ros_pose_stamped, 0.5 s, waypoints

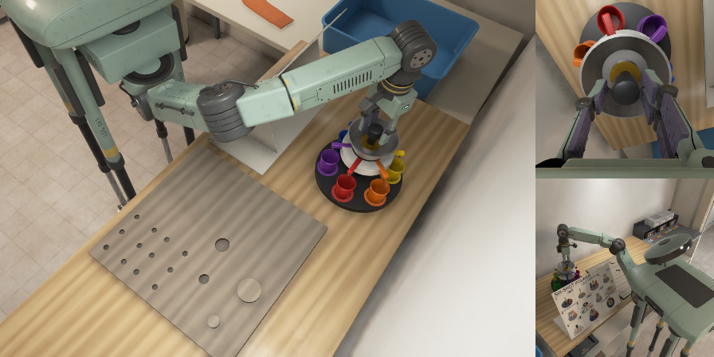R 698 309 1079, 0 0 -100, -99 15 0, 44. Base. Camera 958 -302 1826, -37 37 -85, 67 74 4
pose: {position: {x: 0.6976, y: 0.3092, z: 1.0795}, orientation: {x: 0.653, y: -0.757, z: -0.002, w: 0.000}}
gripper: {position: 0.0443}
base: {forward: 0.0000, left: 0.0000, turn_left: 0.000}

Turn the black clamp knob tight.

pose: {position: {x: 0.6976, y: 0.3093, z: 1.0795}, orientation: {x: 0.828, y: -0.560, z: 0.002, w: 0.001}}
base: {forward: 0.0000, left: -0.0001, turn_left: 0.000}
